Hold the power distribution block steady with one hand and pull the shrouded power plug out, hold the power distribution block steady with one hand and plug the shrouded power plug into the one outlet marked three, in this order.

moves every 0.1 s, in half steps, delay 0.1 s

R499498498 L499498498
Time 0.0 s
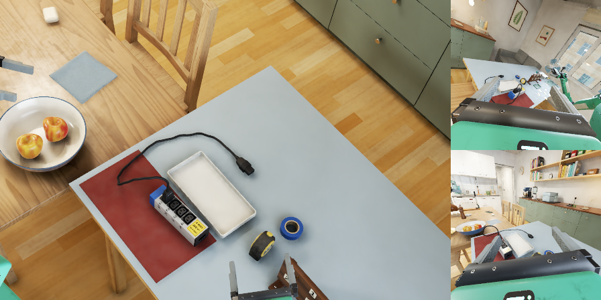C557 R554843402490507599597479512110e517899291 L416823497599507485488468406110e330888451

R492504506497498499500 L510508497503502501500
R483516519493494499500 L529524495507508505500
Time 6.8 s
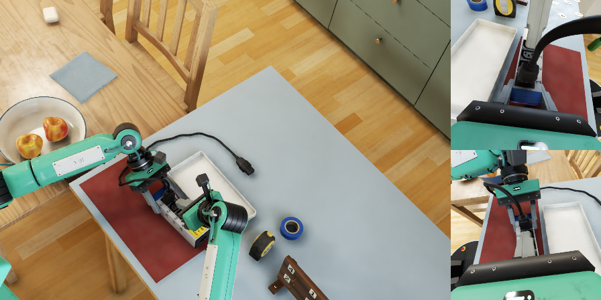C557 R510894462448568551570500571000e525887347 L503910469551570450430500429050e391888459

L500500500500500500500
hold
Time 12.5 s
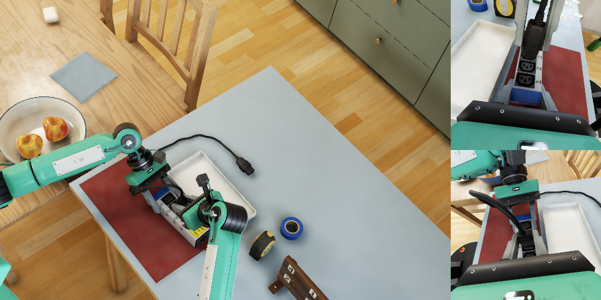C557 R511895462448568552571500571030e525887346 L503910469552569450430501429050e391888460

hold
hold
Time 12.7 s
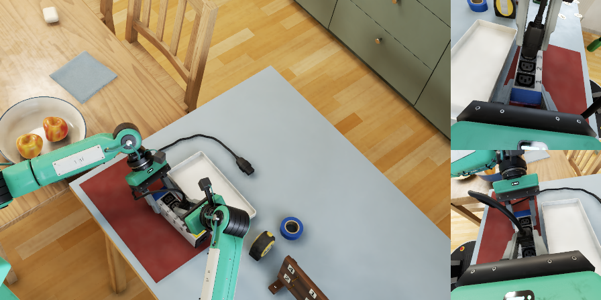C557 R512896460448568552571500571030e525888345 L503910469552569450430501429050e391888460

hold
R500504500
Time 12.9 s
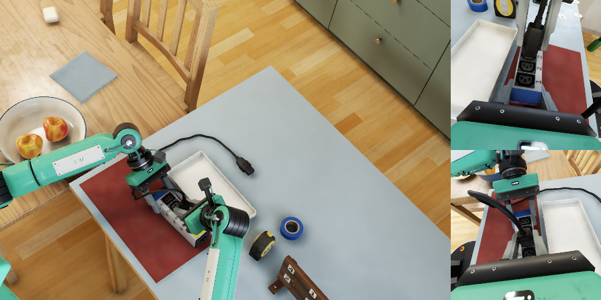C557 R512896461448568552571500571030e525888345 L503910469552569450430501429050e391888460

R500508500
R500512500
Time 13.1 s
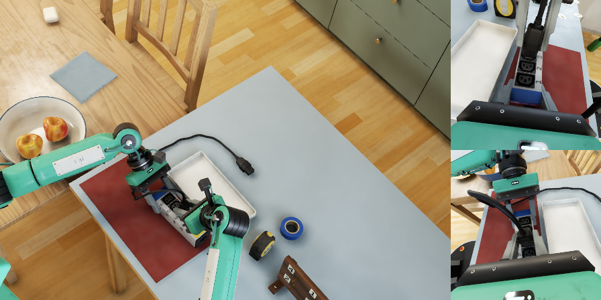C557 R512897460448568552571500571030e525888345 L503910469552569450430501429050e391888460

R500512500
R500514500
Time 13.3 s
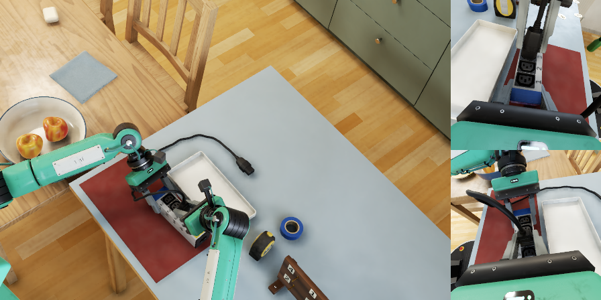C557 R512898461448568552571500571030e525888344 L503910469552569450430501429050e391888460

R500518500
R500520500
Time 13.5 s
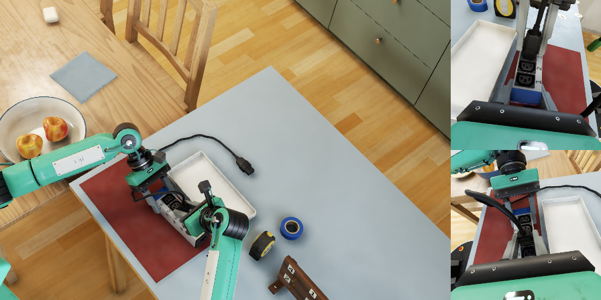C557 R512900461448568552571499571030e525889344 L503910469552569450430501429050e391888460

R500524500e489508501
R500530500e489510501
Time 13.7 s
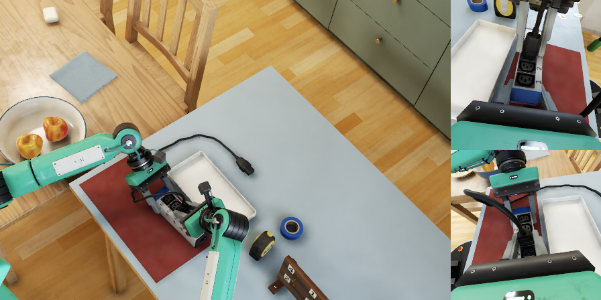C557 R512900461448567553571499571030e525889344 L503910469552569450430501429050e391888460

R500532500
R500534500
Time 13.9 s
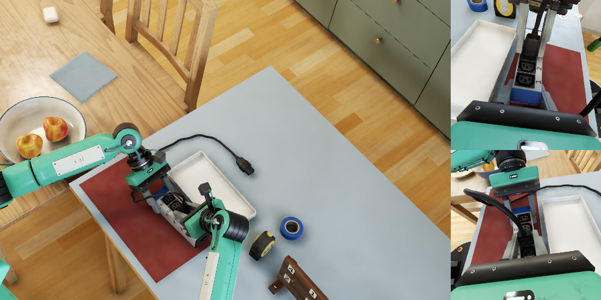C557 R512901461447567553571499571029e524889344 L503910469552569450430501429050e391888460

R500532500
R500522500
R500514500
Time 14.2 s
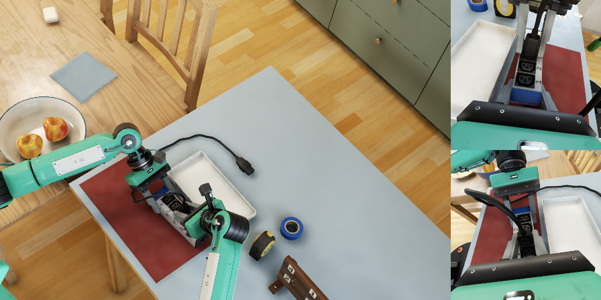C557 R512901461447566553571499571029e523890344 L503910469552569450430501429050e391888460

R500512500
hold
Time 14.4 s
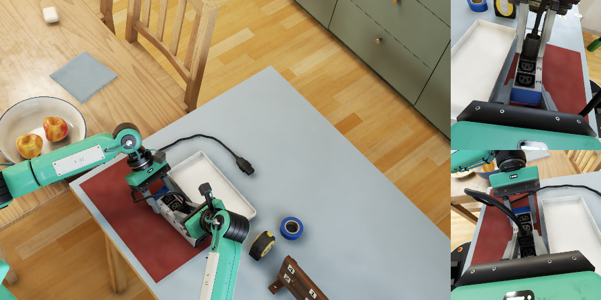C557 R512901461448567553571499571029e524889344 L503910469552569450430501429050e391888460

hold
R500504500497500499510
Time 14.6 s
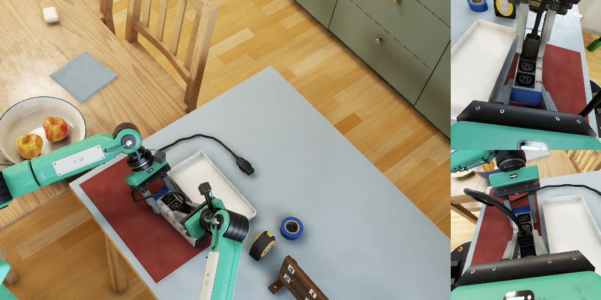C557 R512901461448567553571499571029e524889344 L503910469552569450430501429050e391888460

R500498500497500499509
R498492501
